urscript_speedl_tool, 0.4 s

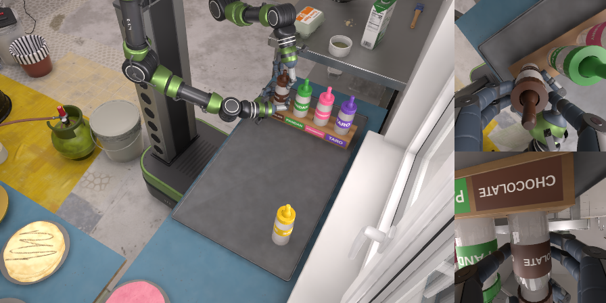R 200 1039 1065, 65 21 73, -75 0 66, 48, tips 0 -32 145, 12 33 146, -12 32 146. L 204 961 1069, 0 100 0, 39 0 -92, 49, tips 0 34 145, 12 -32 147, -12 -32 146. Base. Camera 1137, -1 79 61, 100 1 0

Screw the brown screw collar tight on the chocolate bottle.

speedl(in_tool([0.000, 0.000, 0.000, 0.00, 0.00, 0.00]), a=5) # right
rq_move(187) # right
set_thumb([0.000, 0.000, 0.000]) # right
set_index([0.000, 0.000, 0.000]) # right
set_middle([0.000, 0.000, 0.000]) # right
speedl(in_tool([0.001, -0.002, -0.001, 0.01, 0.00, 1.72]), a=5) # left
rq_move(195) # left
set_thumb([0.000, -0.040, -0.011]) # left
set_index([0.000, 0.029, -0.007]) # left
set_middle([0.000, 0.025, -0.007]) # left
set_base([0.000, 0.000, 0.000])
